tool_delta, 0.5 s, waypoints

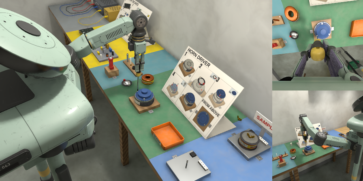R 11 688 1076, 0 100 0, 33 0 -94, 31. Base. Camera 924, 0 62 79, 100 0 0

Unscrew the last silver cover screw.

R498499500500500637469
